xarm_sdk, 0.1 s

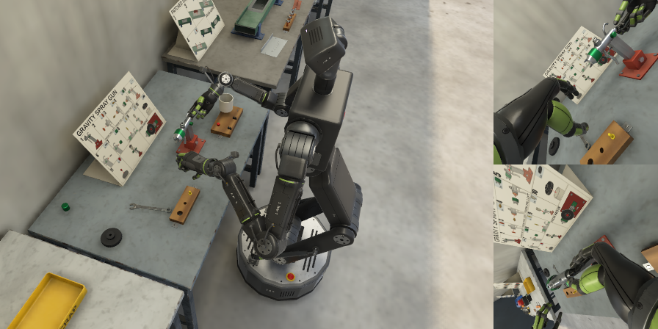R 539 -67 938, 7 100 -4, 56 -8 -82, 18, tips 15 30 124, 23 63 125, 6 63 125, -10 41 66, -22 39 59. L 435 207 926, 43 0 -90, -85 35 -40, 62, tips 15 -8 124, 24 -85 126, 7 -86 125, -10 -40 66, -21 -39 60. Base. Camera 0 1000 2042, 16 -62 -77, -95 -31 6
right.set_servo_cartesian([538.8, -66.5, 938.1, -93.0, -34.3, -2.5])
right.set_gripper_position(159)
right.move_thumb(15.1, 30.3, 124.4)
right.move_index(23.3, 63.1, 125.1)
right.move_middle(6.3, 63.4, 124.9)
right.move_ring(-10.2, 40.5, 66.3)
right.move_little(-21.8, 39.1, 59.2)
left.set_servo_cartesian([434.6, 207.5, 926.0, -156.1, 8.7, -108.4])
left.set_gripper_position(550)
left.move_thumb(15.3, -8.4, 124.1)
left.move_index(23.6, -85.4, 125.6)
left.move_middle(6.5, -85.5, 125.1)
left.move_ring(-9.7, -40.3, 66.3)
left.move_little(-21.5, -39.0, 59.6)
base.move(0.0, 0.0, 0.0)

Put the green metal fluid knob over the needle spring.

right.set_servo_cartesian([538.5, -72.9, 938.0, -93.0, -34.3, -2.5])
right.set_gripper_position(163)
right.move_thumb(15.3, 30.0, 124.4)
right.move_index(23.3, 63.3, 125.1)
right.move_middle(6.3, 63.6, 124.9)
right.move_ring(-10.2, 40.6, 65.9)
right.move_little(-21.3, 39.1, 58.8)
left.set_servo_cartesian([434.6, 207.3, 926.1, -156.0, 8.7, -108.4])
left.set_gripper_position(552)
left.move_thumb(15.3, -8.2, 124.1)
left.move_middle(6.4, -85.7, 125.0)
left.move_ring(-9.7, -40.2, 65.9)
left.move_little(-21.4, -39.0, 59.5)
